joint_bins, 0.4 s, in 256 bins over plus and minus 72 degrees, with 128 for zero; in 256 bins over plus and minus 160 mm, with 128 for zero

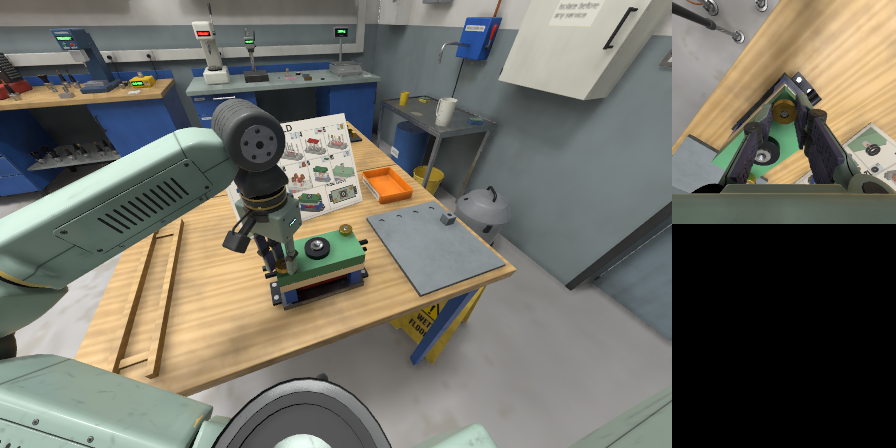R joints -65 103 57 130 57 105 152, 525 -20 146, 0 -1 -100, 71 70 0, 28. Torso joints 620. Base. Camera 235 -27 496, 69 -24 -68, -33 -94 0

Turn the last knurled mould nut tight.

127 129 128 128 128 127 128 90 128 128 128 128
